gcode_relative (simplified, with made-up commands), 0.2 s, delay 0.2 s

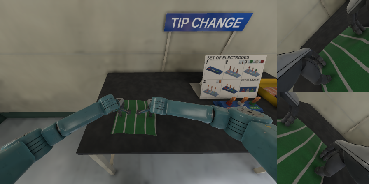R 528 -75 16, 1 0 -100, 100 -4 1, 34, tips 14 20 125, 21 69 126, 4 69 125. L 535 106 15, 1 -1 -100, -100 3 -1, 35, tips 14 -20 124, 21 -70 125, 4 -70 126. Base. Head 0 43. Camera 154 0 536, 73 0 -68, 0 -100 0

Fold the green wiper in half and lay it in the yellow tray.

T1 G91 G1 X0.0 Y0.0 Z0.0 A0.0 B0.0 C0.0 S0.0
T1 M100 (thumb) 1.8 27.9 -7.6
T1 M100 (index) -1.0 -14.4 -5.1
T1 M100 (middle) 0.0 -6.8 -3.1
T2 G91 G1 X0.0 Y0.0 Z0.0 A0.0 B0.0 C0.0 S0.0
T2 M100 (thumb) 3.6 -34.4 -15.5
T2 M100 (index) -1.0 23.9 -9.0
T2 M100 (middle) 1.0 15.9 -4.3
